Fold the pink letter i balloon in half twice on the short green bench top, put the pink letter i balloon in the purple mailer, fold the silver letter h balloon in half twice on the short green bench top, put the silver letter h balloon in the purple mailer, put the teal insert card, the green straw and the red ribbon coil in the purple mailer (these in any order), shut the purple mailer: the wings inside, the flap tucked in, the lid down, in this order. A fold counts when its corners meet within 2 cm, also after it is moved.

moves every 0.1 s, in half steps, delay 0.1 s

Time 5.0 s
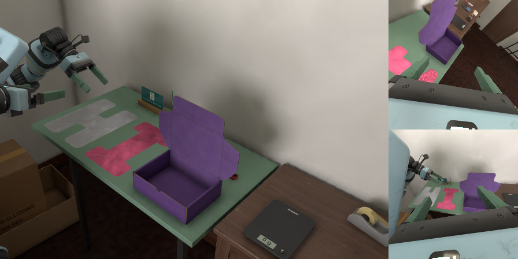C534 R411619464544529585590486458110e377614341 L433664541567569471488471405110e342678580

L569646575492444545500e529522475
L552650572497444546500e530520473
L536648569500446543500e529524470
L520642565505448539500
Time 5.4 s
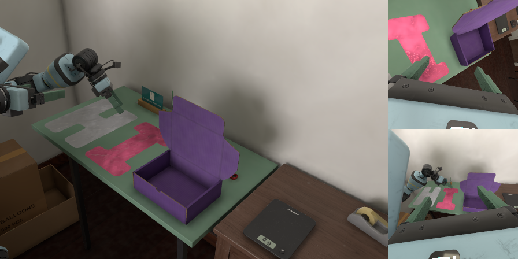C534 R411619464544529585590486458110e377614341 L444692554551586490531471409110e349683574

L505630559507452533500
L494614555509456530500
L486596549511462526500
L483578541511470522500
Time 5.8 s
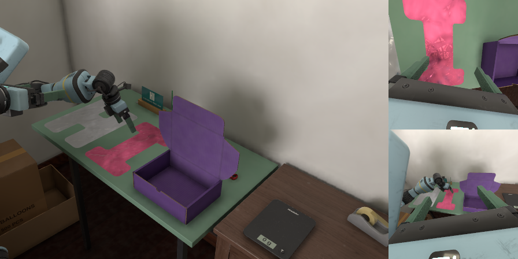C534 R411619464544529585590486458110e377614341 L443718567530595510564488424110e352687569

L485562533510476519500
L487544525509480514500
L491526513507488508500
L495512506
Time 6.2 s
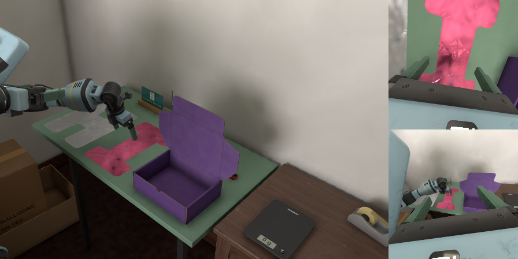C534 R411619464544529585590486458110e377614341 L441728572517597520575500434110e355688567

hold
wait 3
R500498500502500501500
R504498497503498504500
R505498494506498505500e502510492
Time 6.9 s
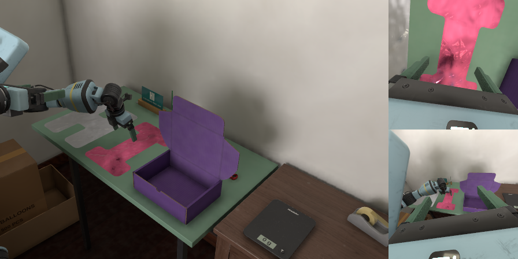C534 R411619464543528586590488458110e378615341 L440729572517597520575500434110e354688567

R506498492509498509500e499512488
R507496490511496513500e505518487
R511494488515496515500e508526484
R514492487517494515500e510532480
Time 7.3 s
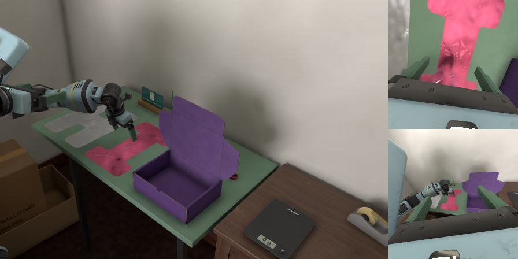C534 R412618462540525588591497460110e379619338 L440728572517597520575500434110e354688567

R515492485520494517500e513536480
R515492483524494519500e514540478
R516490481527492521500e516546479
R521488482528490524500e520550479
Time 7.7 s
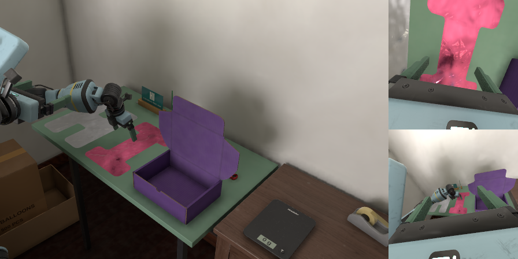C534 R416616458531513594592519466110e382628333 L440728572517597520575500434110e354688567

R524488481532490526500e523554482
R525488482535490527500e526558484
R530490482537490528500e529560488
R534490482539492529500
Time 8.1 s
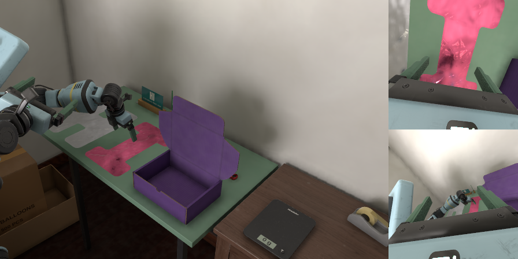C534 R421613454524496597589542480110e388641330 L440728572517597520575500434110e354688567

R538494484541492530500
R540498487540490532500
R546504490541492535500
R549512496540494536500e542560515
